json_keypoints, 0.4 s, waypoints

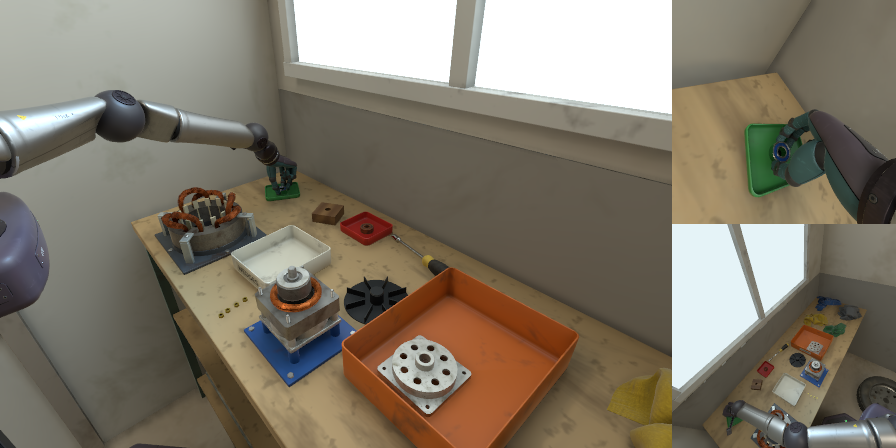R 755 340 839, 0 0 -100, 90 44 0, 26, tips 15 26 124, 24 67 125, 6 68 125, -10 40 58, -21 39 53. Base. Camera 221 -652 1360, 51 69 -51, 78 -62 -5
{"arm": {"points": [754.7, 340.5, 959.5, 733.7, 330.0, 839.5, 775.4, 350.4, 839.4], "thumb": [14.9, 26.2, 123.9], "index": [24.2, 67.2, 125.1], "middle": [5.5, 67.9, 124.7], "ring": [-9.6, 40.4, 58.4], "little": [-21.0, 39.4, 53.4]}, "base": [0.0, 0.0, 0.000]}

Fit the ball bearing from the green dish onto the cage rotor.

{"arm": {"points": [754.7, 339.9, 966.2, 740.4, 332.7, 846.2, 768.6, 346.5, 846.1], "thumb": [18.0, 54.7, 113.3], "index": [22.0, 52.7, 120.9], "middle": [5.4, 53.6, 118.9], "ring": [-9.7, 41.4, 56.4], "little": [-21.0, 40.4, 51.4]}}
